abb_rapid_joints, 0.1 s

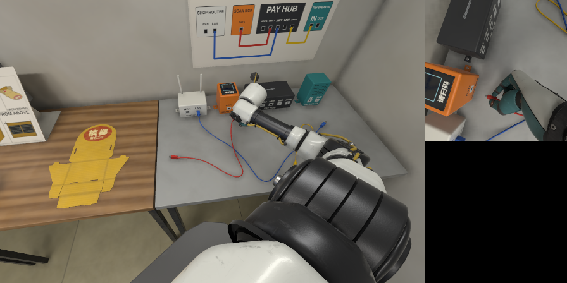R joints -6 54 98 37 -72 154, 434 -544 58, 72 17 -67, -44 -62 -64, 0, tips 15 35 124, 16 55 125, 6 44 67, -10 41 60, -22 40 54. Torso joints 387. Base. Head -43 52. Camera 53 -57 662, 44 -42 -79, -68 -74 1
MoveAbsJ [-5.9,54.1,98.3,36.9,-71.9,153.5], vmax, fine, tool0;
g_MoveTo 0.0;
Set_thumb [15.4,35.3,124.1];
Set_index [16.2,54.8,125.5];
Set_middle [6.3,44.0,67.1];
Set_ring [-10.2,41.0,60.2];
Set_little [-21.9,40.2,53.9];
Set_torso [386.8];
Set_base [0.0,0.0,0.0];
Set_head [-42.7,51.6];

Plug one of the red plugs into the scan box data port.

MoveAbsJ [-7.5,56.2,97.4,41.4,-66.9,155.9], vmax, fine, tool0;
g_MoveTo 0.4;
Set_thumb [16.5,39.3,123.0];
Set_index [16.3,51.0,124.2];
Set_middle [6.2,44.0,67.2];
Set_ring [-10.3,41.0,60.4];
Set_little [-21.6,40.2,53.9];
